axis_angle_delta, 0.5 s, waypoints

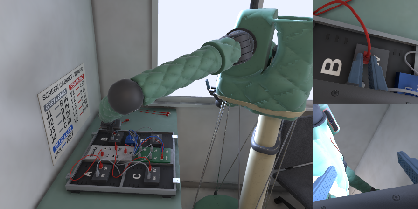R 245 -189 1178, 20 47 86, 98 -15 -14, 110. L 691 352 940, 25 -52 -82, -90 -44 0, 11. Base. Camera -107 1272 1664, 44 -80 -41, -88 -48 1

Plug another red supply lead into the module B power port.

right position: -0.1 0.1 0.0
left position: -0.2 0.3 -0.8; rotation: -0.90 -0.43 0.00 10.0; gripper: 0.0
base: 0.0 0.0 0.0
